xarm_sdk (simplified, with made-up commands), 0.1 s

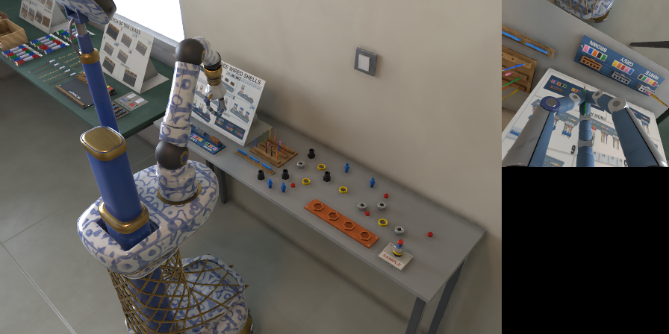R 459 220 934, 0 -1 -100, 9 100 -1, 0, tips 0 -8 146, 5 3 146, -7 3 146. Base. Camera -623 -1099 2099, 52 55 -66, 70 -72 -4
arm.set_servo_cartesian([459.5, 220.0, 933.6, -179.4, 0.2, 175.1])
arm.set_gripper_position(0)
arm.move_thumb(0.0, -7.6, 146.0)
arm.move_index(5.4, 3.1, 146.2)
arm.move_middle(-6.8, 3.4, 146.0)
base.move(0.0, 0.0, 0.0)

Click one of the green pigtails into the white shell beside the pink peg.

arm.set_servo_cartesian([448.1, 274.2, 933.3, -179.8, 0.1, 176.6])
arm.move_thumb(0.0, 0.1, 141.6)
arm.move_index(-5.3, -2.9, 139.2)
arm.move_middle(3.3, -2.3, 140.0)
